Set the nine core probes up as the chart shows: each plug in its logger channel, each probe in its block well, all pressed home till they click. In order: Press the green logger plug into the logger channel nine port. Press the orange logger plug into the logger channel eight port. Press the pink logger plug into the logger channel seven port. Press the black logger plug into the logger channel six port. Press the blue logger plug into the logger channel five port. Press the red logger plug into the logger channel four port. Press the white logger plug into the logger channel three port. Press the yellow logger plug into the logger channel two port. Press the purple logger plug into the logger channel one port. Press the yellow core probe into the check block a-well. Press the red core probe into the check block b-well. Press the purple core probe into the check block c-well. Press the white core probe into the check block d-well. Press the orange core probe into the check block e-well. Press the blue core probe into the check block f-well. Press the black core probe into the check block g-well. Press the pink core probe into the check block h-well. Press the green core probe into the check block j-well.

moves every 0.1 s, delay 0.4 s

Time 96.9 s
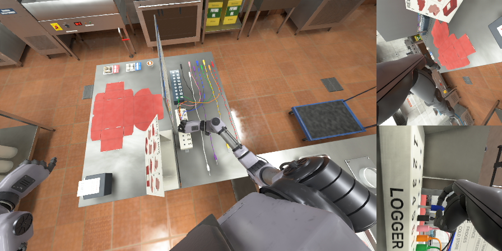C569 R486689326429542557430469436001t515535608i522557609m505545563r488544555l472541551e581650253 L356622251422549538443467425072t515512623i526396624m505456574r489460566l473463559e409614146 E466569

hold
R500502498
hold
R500501499
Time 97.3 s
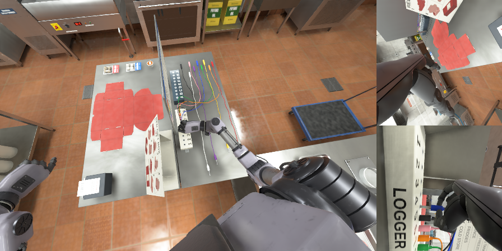C569 R486690326429542557430469436001t515535608i522557609m505545563r488544555l472541551e581650253 L356622251422549538443467425072t515512623i526396624m505456574r489460566l473463559e409614146 E466569

hold
hold
R500502500
R500504500t504509495i499492495r500499500l500499500
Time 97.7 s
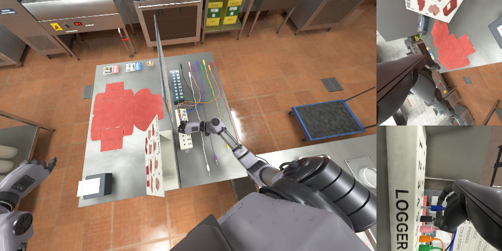C569 R486690325430542557430469436001t515535608i522557609m505545563r488544555l472541551e581650252 L356622251422549538443467425072t515512623i526396624m505456574r489460566l473463559e409614146 E466569

R500505500t504509496
R500505499t504508496i500493496
R501506499t504510495i499492495
R502507499t504511495i499490495
R502507499t504513494i499489494
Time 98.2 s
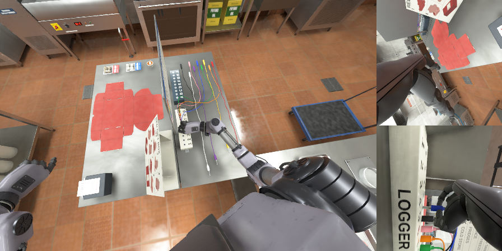C569 R486691326429542557430469436001t515535608i522557609m505545563r488543556l472541551e580650253 L356622251422549538443467425072t515512623i526396624m505456574r489460566l473463559e409614146 E466569

R501506499t504514493i499488493
R501508499t505515492i499486492
R501508499t505515492
R502509498t506515492
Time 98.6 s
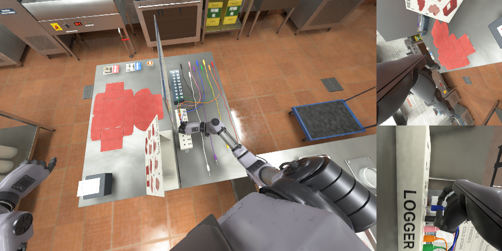C569 R486693325429542557430469436001t515535608i522557609m505545563r488543555l472540551e580650253 L356622251422549538443467425072t515512623i526396624m505456574r489460566l473463559e409614146 E466569

R502510498
R502511498
R502511498
R502509499
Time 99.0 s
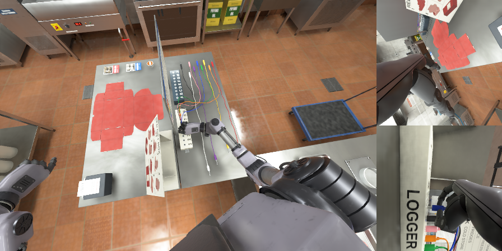C569 R486694326429542557430468436000t514536607i522557609m505545563r488543555l472540551e580650253 L356622251422549538443467425072t515512623i526396624m505456574r489460566l473463559e409614146 E466569

R502508499
hold
hold
R501502499t506511495i499489494
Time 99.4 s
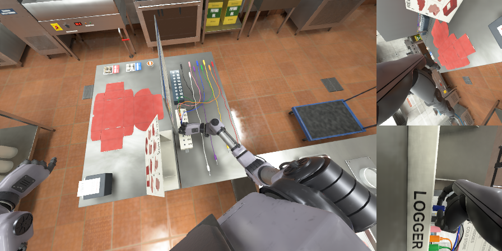C569 R486697325429542557430469436000t513536607i522557609m505545563r488543555l472540551e579650254 L356622251422549538443467425072t515512623i526396624m505456574r489460566l473463559e409614146 E466569

R500500500t502504498i500496498
R501499500t499500500i500500501
R502498499t500499500i500501500
R505497497
R510495495500500501500t500499500i500500499
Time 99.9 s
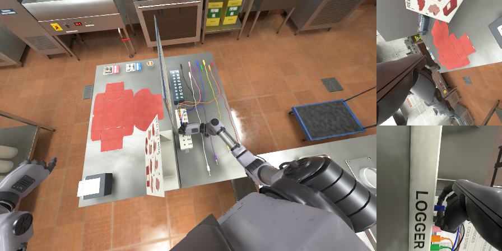C569 R486697325429542557430469436000t514536607i522557609m505545563r488543555l472540551e579650254 L356622251422549538443467425072t515512623i526396624m505456574r489460566l473463559e409614146 E466569

R520492491t500497499i500503499
R531489488499501499500t500497500i500503499
R542487485492503496500t501497500m500499505r500498504l500499503
R549488485485504493500t501498501i500502501m500498507r500497506l501498505
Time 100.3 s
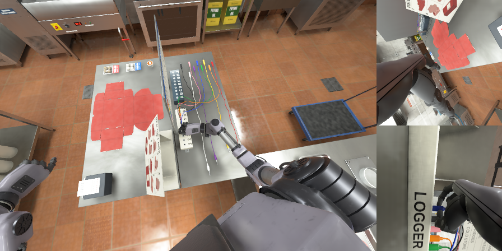C569 R487696325430542557430469436002t513534608i522559610m505545563r488543555l472540551e580650253 L356622251422549538443467425072t515512623i526396624m505456574r489460566l473463559e409614146 E466569

R552489486482506490500t501498501m500499509r500497507l501498506
R552491487480507489500t501499501m500500506r500499506l500499505
R549493488478507489500m500501504r500500504l500500504
R548495490478507488500m500500502r500501503l500500502
